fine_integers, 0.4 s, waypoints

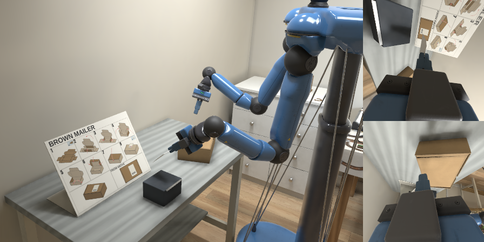R 542 -178 971, 19 42 -89, -97 -6 -24, 0. L 512 355 1008, 74 -24 -63, 60 -17 78, 0. Base. Camera 187 1452 1590, 24 -90 -38, -96 -27 3
54159,-17848,97119,-19987,17758,1965,0,51208,35476,100792,18667,13951,6438,31,0,0,0

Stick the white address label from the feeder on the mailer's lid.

54163,-17913,97095,-19982,17753,1973,0,52972,20519,100288,18845,16153,6189,0,1,6,-1
